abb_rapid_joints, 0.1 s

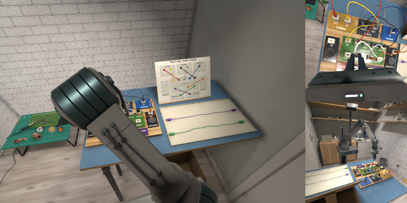R joints -51 38 -33 100 6 30 11, 607 208 957, 37 -13 -92, 15 -97 20, 11. Torso joints 534. Base. Head -16 43. Camera 3 127 1551, 70 -20 -68, -28 -96 0
MoveAbsJ [-50.7,38.1,-32.6,99.9,5.8,30.3,11.4], vmax, fine, tool0;
g_MoveTo 10.9;
Set_torso [533.7];
Set_base [0.0,0.0,0.0];
Set_head [-16.1,42.8];

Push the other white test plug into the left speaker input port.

MoveAbsJ [-56.3,40.7,-35.4,98.7,8.4,25.1,21.2], vmax, fine, tool0;
g_MoveTo 0.0;
Set_base [-0.1,0.0,0.0];
